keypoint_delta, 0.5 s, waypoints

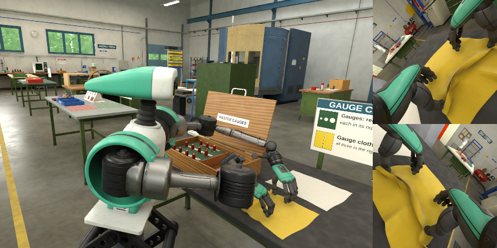R 301 555 823, 9 100 -3, 87 -10 -48, 70, tips 15 4 124, 21 89 126, 4 89 125, -13 90 121, -27 90 109. L 432 555 920, 3 99 -10, -30 10 95, 60, tips 16 -9 124, 21 -83 126, 4 -84 125, -13 -84 122, -28 -86 109. Base. Camera 573, 1 25 97, 100 -3 0

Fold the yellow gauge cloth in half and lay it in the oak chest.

R507508497492495503485505507t500502501m500500500r500500500l500502500 L503508493494495520497505511t499499500i500499500m500499500r500499500l500500500 B500500500
